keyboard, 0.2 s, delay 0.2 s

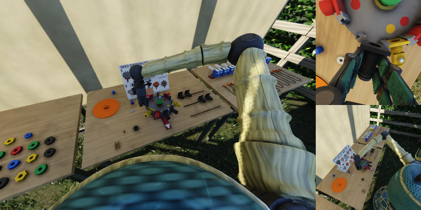R -110 538 512, 1 100 0, 38 -1 -93, 27. Base. Head -4 48. Camera 1493, 0 74 67, 100 0 0

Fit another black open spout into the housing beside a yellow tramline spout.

> a1 f6 s1 x10
